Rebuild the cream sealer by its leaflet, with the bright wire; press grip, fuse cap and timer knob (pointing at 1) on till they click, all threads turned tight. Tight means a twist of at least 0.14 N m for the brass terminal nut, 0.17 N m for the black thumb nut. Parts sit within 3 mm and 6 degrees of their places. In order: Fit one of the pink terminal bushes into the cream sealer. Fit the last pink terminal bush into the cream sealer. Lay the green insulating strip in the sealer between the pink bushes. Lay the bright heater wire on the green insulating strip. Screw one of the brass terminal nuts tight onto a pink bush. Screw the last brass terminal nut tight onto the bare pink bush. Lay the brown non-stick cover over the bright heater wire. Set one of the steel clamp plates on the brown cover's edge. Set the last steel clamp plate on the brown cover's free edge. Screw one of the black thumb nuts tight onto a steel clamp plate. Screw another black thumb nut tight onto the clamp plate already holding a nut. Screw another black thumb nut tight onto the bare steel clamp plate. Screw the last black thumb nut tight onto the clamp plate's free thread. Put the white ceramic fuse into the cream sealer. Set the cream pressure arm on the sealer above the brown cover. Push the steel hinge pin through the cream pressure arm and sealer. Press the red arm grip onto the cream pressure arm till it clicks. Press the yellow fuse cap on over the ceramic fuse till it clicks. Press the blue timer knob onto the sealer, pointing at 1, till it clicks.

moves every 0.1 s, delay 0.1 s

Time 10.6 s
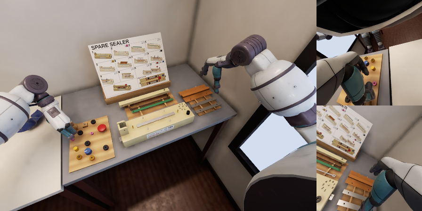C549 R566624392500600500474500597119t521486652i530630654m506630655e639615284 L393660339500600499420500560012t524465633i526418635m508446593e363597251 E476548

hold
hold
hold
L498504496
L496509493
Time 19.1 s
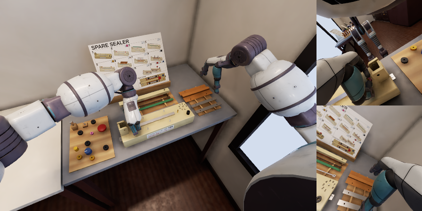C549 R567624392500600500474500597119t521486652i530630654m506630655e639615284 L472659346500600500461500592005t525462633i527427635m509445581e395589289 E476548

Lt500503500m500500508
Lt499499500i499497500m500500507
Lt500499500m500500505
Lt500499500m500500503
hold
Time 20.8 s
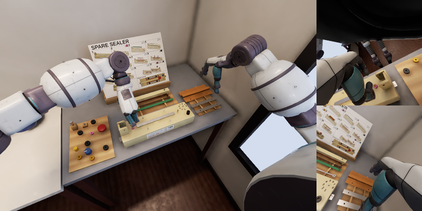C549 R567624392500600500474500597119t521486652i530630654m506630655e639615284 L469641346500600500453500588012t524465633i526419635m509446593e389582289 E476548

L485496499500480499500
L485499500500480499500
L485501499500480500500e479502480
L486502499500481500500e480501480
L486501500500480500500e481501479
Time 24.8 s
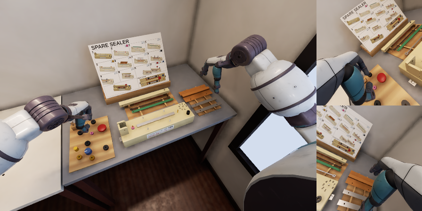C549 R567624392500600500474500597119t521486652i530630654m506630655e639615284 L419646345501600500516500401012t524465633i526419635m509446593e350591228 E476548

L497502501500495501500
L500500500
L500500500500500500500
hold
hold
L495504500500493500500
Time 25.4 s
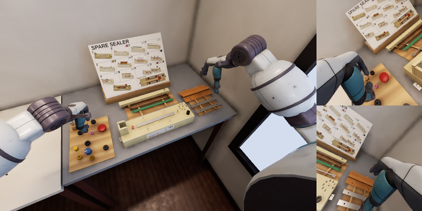C549 R566625392500600500474500597119t521486652i530630654m506630655e639615285 L418647345500600500523500403012t524465633i526419635m509446593e351592228 E476548

L490508499500485500500
L487513499500480500500
L488515499500481501500
L491521500500488501500
L495525500500495501500e504509500
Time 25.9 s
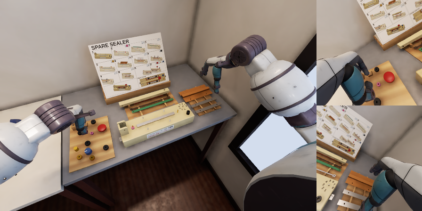C549 R566625392500600500474500597119t521486652i530630654m506630655e639615285 L413652345500600500547500412012t524465633i526419635m509446593e353597229 E476548

L497524500
L499517500
L500508500500500500500
L500503499
hold
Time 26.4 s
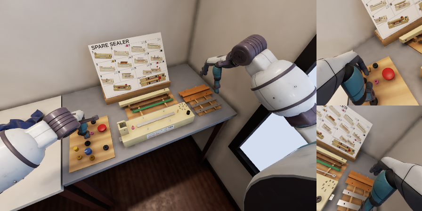C549 R567624392500600500474500597119t521486652i530630654m506630655e639615284 L412661345500600500549500413012t524465633i526419635m509446593e355600228 E476548

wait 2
L502505503
L505509506
L506515506
L504516504
L502516501
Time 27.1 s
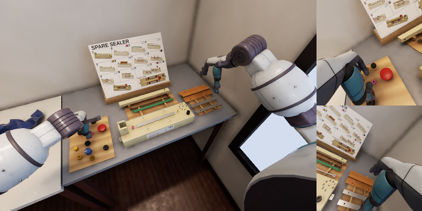C549 R567624392500600500474500597119t521486652i530630654m506630655e639615284 L413664346500600500549500413012t524465633i526419635m509446593e356602230 E476548

L500514500
L500511500
L500509500
Le499498501
hold
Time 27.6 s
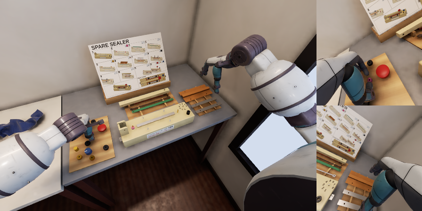C549 R567624392500600500474500597119t521486652i530630654m506630655e639615285 L414670346500600500549500413012t524465633i526419635m509446593e358605230 E476548

hold
hold
Lt500499500i500502500
Lt500495500i501505500
hold
Li501505500
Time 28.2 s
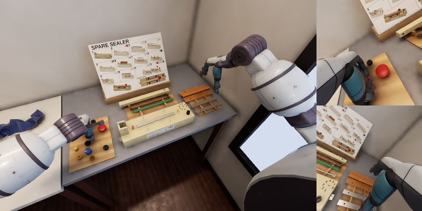C549 R567624392500600500474500597119t521486652i530630654m506630655e639615284 L414671346500600500549500413008t524462633i526422635m509446593e358605230 E476548

Li500505500
Lt500499500i500505500
Lt500498500i501505500
Lt500496500i501505500
Lt500496500i501505500
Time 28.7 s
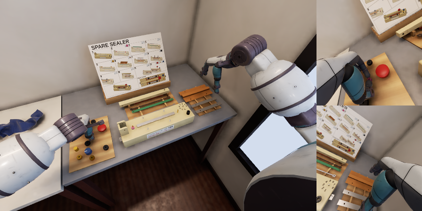C549 R567624392500600500474500597119t521486652i530630654m506630655e639615284 L414671346500600500549500413001t524459633i527429636m509446593e358605230 E476548

Lt500499499i500501499
Lt500497498i500503498m500500497
Li500503497m500501496
L500500500t501495498i501505498
L500495500m500500496
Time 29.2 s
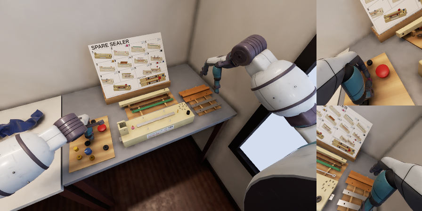C549 R567624392500600500474500597119t521486652i530630654m506630655e639615284 L414671346500600500549500413001t524459634i527430636m509446590e358605230 E476548

L500490500m500500496
L502483502
L507480505m500500496
L515479510500501500500
L524482516500503500500
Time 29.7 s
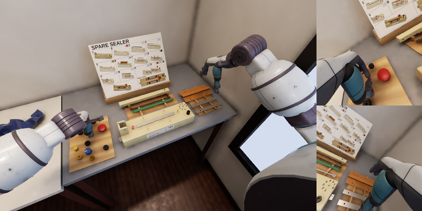C549 R567624392500600500474500597119t521486652i530630654m506630655e639615285 L416664348500600500549500413001t524459634i528430636m509446584e357603231 E476548

L532486522499504500500m500499498e514500532
L538489526499505500500e518501537
L542491529500506500500e522503539
L545495529500507500500e525506539
L546494530501508500500e526504539
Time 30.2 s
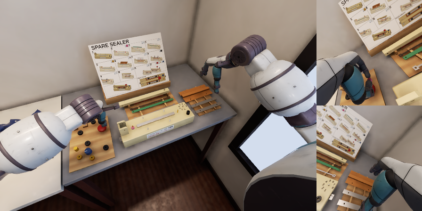C549 R566625392500600500474500597119t521486652i530630654m506630655e639615285 L431658358500600499543499409001t524459634i528430636m509445582e365604247 E476548

L546494531501508500500e528502538
L546495530500508500500e529501536
L547494528500508500500e530500535
L550495522500509500500e529500532
L552495517501509500500e529501529
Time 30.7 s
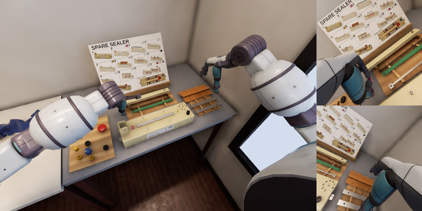C549 R566625392500600500474500597119t521486652i530630654m506630655e639615285 L457655374500600499528499404001t524459634i528430636m509445582e379605266 E476548

L553494512501509499500e528501526
L554494506501509499500e528501524
L554495500500509500500e528502521
L555494496501508500500e528502519
L555494493501508500500e528502518
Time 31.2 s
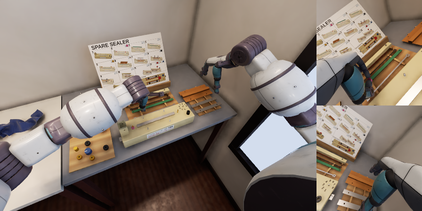C549 R567624392500600500474500597119t521486652i530630654m506630655e639615285 L484653377500600499513500401001t524459634i528430636m509445582e394605279 E476548

L554495491500508499500e528502517
L553495491500507499500e530502517
L551495493500506499500e531501516
L548496493500505500500e530501515
L542498493500505500500
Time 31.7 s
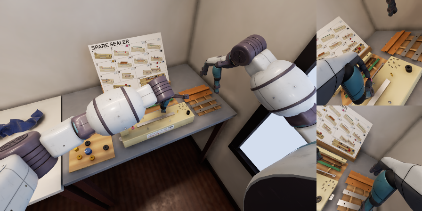C549 R566624392500600500474500597119t521486652i530630654m506630655e639615285 L511650373500600500501500400001t524459634i528430636m509445582e409606288 E476548

L535498494
L528499496500502500500
L520501497
L513504498
L506504499
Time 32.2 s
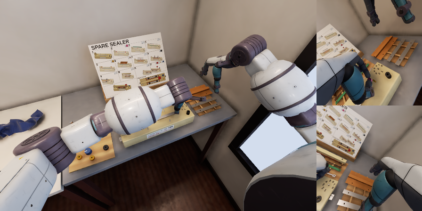C549 R566624392500600500474500597119t521486652i530630654m506630655e639615285 L525650371500600500497500400001t524459634i528430636m509445582e421607292 E476548

hold
hold
hold
L501501501
L501502502
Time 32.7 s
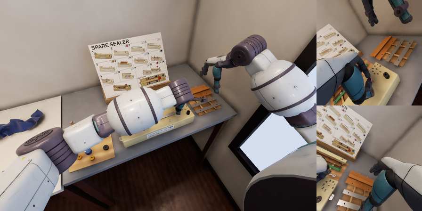C549 R567624392500600500474500597119t521486652i530630654m506630655e639615285 L527651371500600500497500400001t524459634i528430636m509445582e422608292 E476548

L501504503501500499500
L501505502
L500506501
L500506500
L500506500
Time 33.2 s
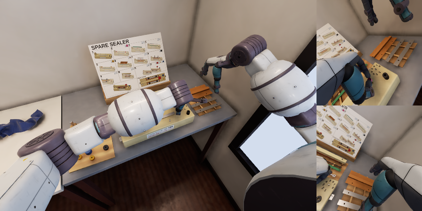C549 R567624392500600500474500597119t521486652i530630654m506630655e639615284 L527653372501600501497501400001t524459634i528430636m509445582e422609292 E476548

L500506500e500499501
L500506500
L500506500
L500506500
L500505500
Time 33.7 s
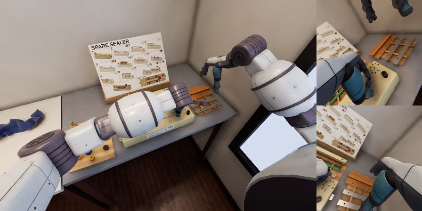C549 R567624392500600500474500597119t521486652i530630654m506630655e639615284 L527656371501600501497501400001t524459634i528430636m509445582e422609291 E476548

L500505500
L500505500
L500504500
hold
hold
Lt501496498i500503498m500500499
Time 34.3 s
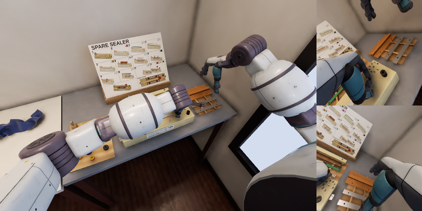C549 R567624392500600500474500597119t521486652i530630654m506630655e639615285 L527658372501600501497501400001t524459634i527430636m509445582e423611291 E476548

Lt500499500i500501500
Lt500501500i500499500m500500501
Lm500500501
Lt500502500i500499500
Li500498500
Lt500504500i500496500
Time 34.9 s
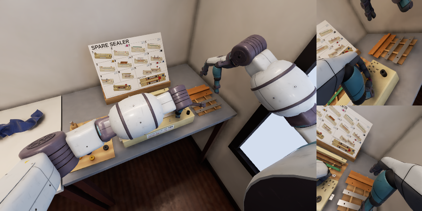C549 R567624392500600500474500597119t521486652i530630654m506630655e639615284 L527658372501600501497501400003t524460634i527429636m509445582e423611291 E476548

Lt500506500i499491500m500500503
Lt500504500m500501507
Lt500501500m500500507
Lt500498500m500500507
hold
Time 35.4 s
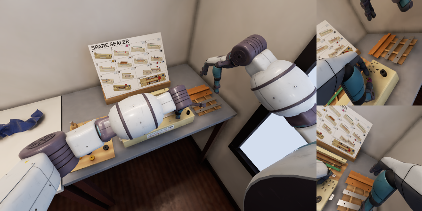C549 R567624392500600500474500597119t521486652i530630654m506630655e639615284 L527658372501600501497501400012t524465634i526420636m509446589e423611291 E476548

Lm500500503
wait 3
L500498500
L499493500
L497487501500501501500
L488484502500504501500
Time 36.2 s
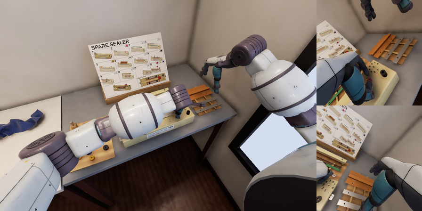C549 R567624392500600500474500597119t521486652i530630654m506630655e639615284 L527657371501600501497501400011t524464634i526419636m509446593e423610291 E476548

L479485504500508500500
L471492505500513499500e466486494
L470498505499518499500
L470502505499520500500
L472504505499520500500
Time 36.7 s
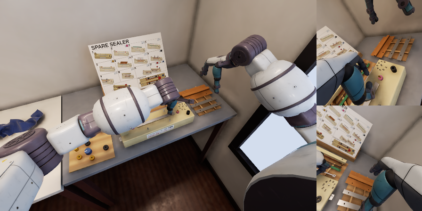C549 R567624392500600500474500597119t521486652i530630654m506630655e639615285 L517652373500600501480501402011t524464634i526419636m509446593e411605290 E476548

L474504505500519500500
L475502505500519499500
L476503504499520499500e476484494
L475503504499520499500e478482496
L476502504500519499500
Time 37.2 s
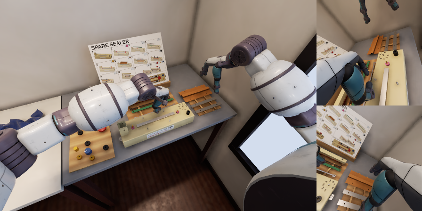C549 R566625392500600500474500597119t521486652i530630654m506630655e639615284 L504653376499600500448500415011t524464634i526419636m509446593e397598286 E476548

L475503504500519499500
L475503504499520500500
L473503505499520500500
L473503505499519500500
L471504506500519500500e494495498
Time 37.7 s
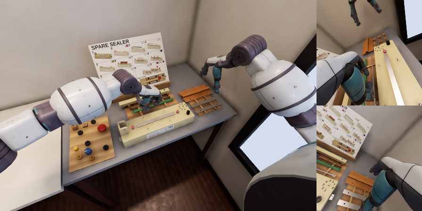C549 R567624392500600500474500597119t521486652i530630654m506630655e639615285 L491655378499600500422500437011t524464634i526419636m509446593e389592284 E476548

L472506505500517500500e496497498
L474507505500514499500e497500498
L481509503499508499500
L488510502499504500500
L496506500500501501500
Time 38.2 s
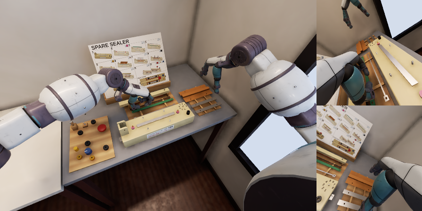C549 R567624392500600500474500597119t521486652i530630654m506630655e639615284 L479657380500600501409501459011t524464634i526419636m509446593e387591283 E476548

L499502500
L500500500
hold
hold
L500507500t500501499i499501499
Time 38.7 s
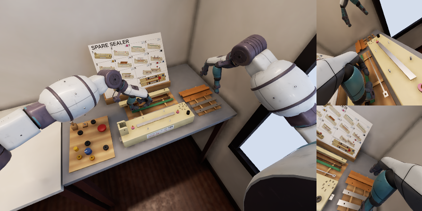C549 R567624392500600500474500597119t521486652i530630654m506630655e639615285 L477659380500600500408500460011t524464634i526419636m509446593e387591282 E476548

L500514501t500498499i500503499m500500499
L500520500499500499500t500499500i500502500m500500501
L501520501i500501500m500500501
L500520500t500498499i500503499m500500498
L500517500t500499500i500500499m500499500
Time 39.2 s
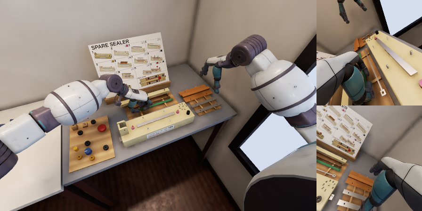C549 R567624392500600500474500597119t521486652i530630654m506630655e639615284 L477667380500600499408500460009t524463633i526421635m509446593e389595282 E476548

L499512500i500499500m500500501
L500509500t500501501m500500501
hold
hold
hold
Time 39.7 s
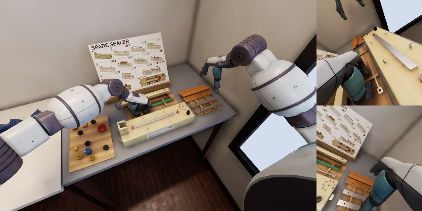C549 R567624392500600500474500597119t521486652i530630654m506630655e639615284 L477672381500600500408500460009t524462634i526421635m509446593e391599281 E476548

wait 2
Lt500496500i500503500
Lt500494500i500505500
hold
Li500505500
Lt500498500i500505500
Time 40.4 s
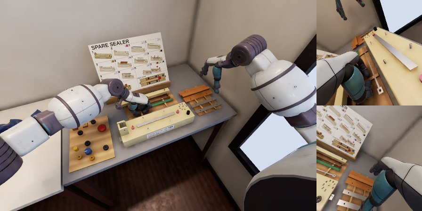C549 R567624392500600500474500597119t521486652i530630654m506630655e639615284 L477672381500600500408500460001t524457634i527426635m509446593e391598281 E476548

Lt500497499i500505500
Lt500502500i500505500
Li500505500
Lt501497499i501502499
Lt501495498i501502498m500500498
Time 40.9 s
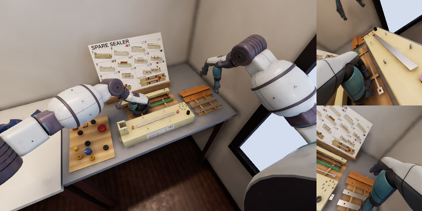C549 R567624392500600500474500597119t521486652i530630654m506630655e639615284 L477672381500600500408500460000t524458634i527432636m509446593e391598281 E476548

L499501501t501494498i501503498m500500497
L499501503m500500497
L498500506i500505498m500500497
L496500509t500494498
L495500511i501506497m500500498e505496506
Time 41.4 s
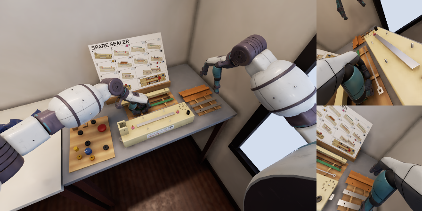C549 R567624392500600500474500597119t521486652i530630654m506630655e639615285 L477672382500600500408500460000t524456633i528431636m509446589e391598282 E476548

L495501512t501493497m500500498
L495501512
L495500511t501491496i501508496m500500498
L495500510
L497500508
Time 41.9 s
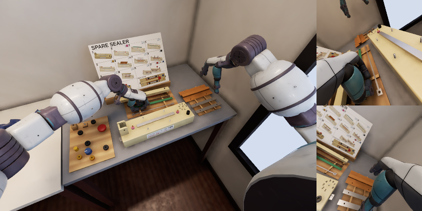C549 R566624392500600500474500597119t521486652i530630654m506630655e639615285 L474672388500600499408500460000t524456634i527432636m509445586e394598285 E476548

L498501506t502490496i502509495m500500499
Lt502489495i502510494
hold
Lt502488495i502511494m500500498
hold
Lt502487494i503512493
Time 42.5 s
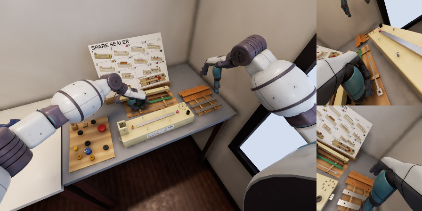C549 R566624392500600500474500597119t521486652i530630654m506630655e639615285 L474672389500600500408500460000t524456634i527431636m509445584e396598286 E476548

hold
Ri502500500m501500500 Lt501486493i501513492m500500499
Ri503500500m502500500
Ri503500500m503500500 Lt501486492i501514491m500499498
hold
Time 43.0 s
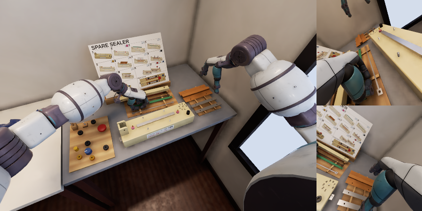C549 R566624392500600500474500597119t521486652i532629654m507630655e639615285 L474672389500600500408500460000t524455634i527431636m509445582e396597286 E476548

Lt502485492i503515491
hold
Lt501484491i500516490m500500499
L500500500
Lt503483490m500500498
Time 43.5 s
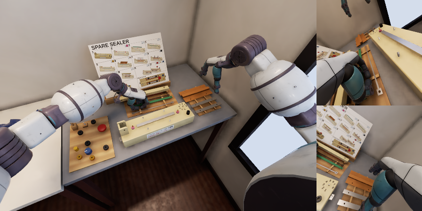C549 R566624392500600500474500597119t521486652i533629654m509630655e639615285 L474672390500600500408500460000t524455634i528431636m509444581e396597286 E476548

hold
hold
L500500500
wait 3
Ri500499501 Lt504483491
Rt500503501i500494501m500496500 Lt502492496i502508496
Rt500507501i500490501m500493500 Lt500501500i500501500
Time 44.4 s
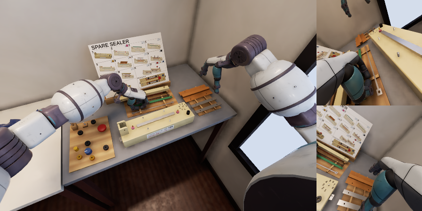C549 R567624392500600500474500597119t521486652i533629654m509630655e639615285 L474672389500600499408500460000t523455634i527431636m509444579e396597285 E476548

Rt500510501i500489500m500490500 Li500499500
Rt500511500m500489500
Rt500510500i501495499m500489500 Lt500502500i500498500
Rt500510500i501493500m500489500 Li499497500
Rt500510500i500490500m500489500 Lt500505500i499493500m500501503
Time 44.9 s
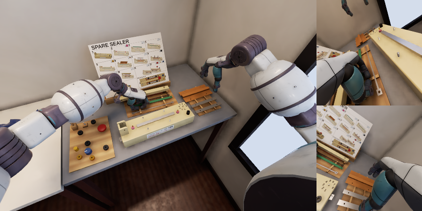C549 R567624392500600500474500597095t522500653i533615655m509616654e639615285 L474672389500600500408500460000t523457634i528430636m509444579e396597285 E476548

Rt500511500i500489500m500489500 Lt501507499i499491499m500501507
Rt500511500i500489500m500489500 Lt501505499i499494499m500502509
Rt500511500i500490500m500489500 Lt501502500m500501509
Rt500510500i500489500m500489500 Lm500500506
Rt500509500i500489500m500489500 Lt500499500m500499504
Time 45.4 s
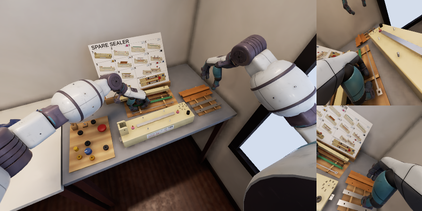C549 R567624392500600500474500597062t522516653i534599655m509599655e639615285 L474672389500600500408500460009t524463633i526421635m509447588e396597285 E476548

Rt500509500i500489500m500489500
Rt500509500i500489500m500489500
Rt500510500i500489500m500489500
Rt500510500i500494500m500495500 Lm500500501
Rt500509500i500495500m500495500
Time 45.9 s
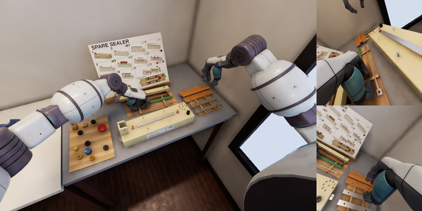C549 R567624392500600500474500597034t522529653i534583655m509583655e639615284 L474672389500600500408500460008t524462633i526421635m509446592e396597285 E476548

Rt501511497i499492498m500493498
Rt500499500i500498500m500498500
Rt499500500
Rt500508498i500496499m500496499
Rt502525492i498488496m499488495 L499501501
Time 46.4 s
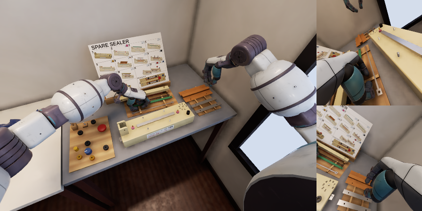C549 R567624392500600500474500597017t522538653i533575655m509576654e639615284 L474672389500600500408500460008t524462633i526421635m509446593e396597285 E476548

Rt500499501i500501500m500501500 L498501501
hold
Rm501508503
L500499500
L500495499
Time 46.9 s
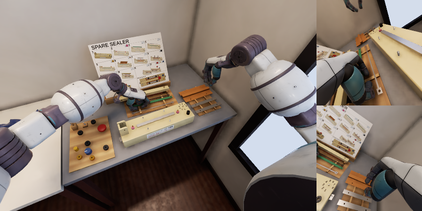C549 R567624392500600500474500597012t522543653i533574654m509575654e639615284 L473672389500600500408500460008t524462633i526421635m509446593e396597285 E476548

Ri500501500 L499489499
R497499500 L495483495500498500500
R492498501 L491479489500495500500
R484501501 L483478481500490500500
R477506502 L478477474500485500500
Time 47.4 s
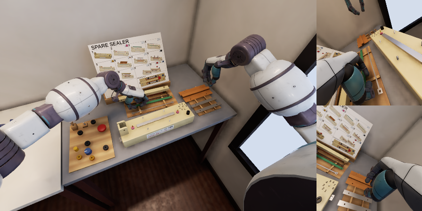C549 R566624392500600500474500597016t521540653i534576654m509576654e638615285 L472667388500600500409500458008t524462633i526421635m509446593e391595283 E476548

R471511502 L475479470500482500500e456485469
R469513503500499499500 L476480470500481500500e460485469
R469515503 L477482472499481500500e466487469
R469515504500499500500 L478483475499481500500
R469515504 L479484476499481500500
